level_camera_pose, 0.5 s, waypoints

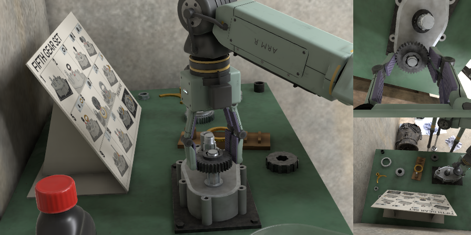R 39 416 815, 0 100 0, 94 0 35, 63. Base. Camera 527, -2 39 92, 100 5 0
R510604454500600500594500535063 B500500500

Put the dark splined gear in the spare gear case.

R510610454499600500594501535055
